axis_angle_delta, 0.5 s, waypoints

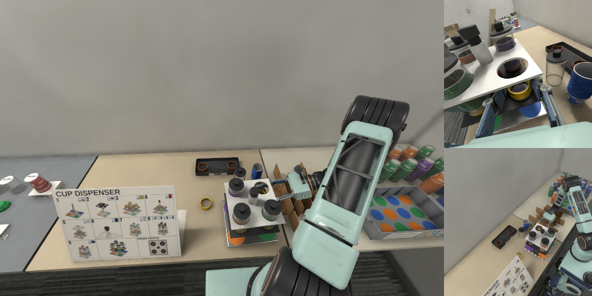R 384 -66 124, 6 90 -43, 100 -6 1, 58. Base. Camera 2 130 773, 72 -4 -69, -6 -100 0

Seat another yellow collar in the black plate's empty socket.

position: 0.1 0.0 -0.7; gripper: 5.3
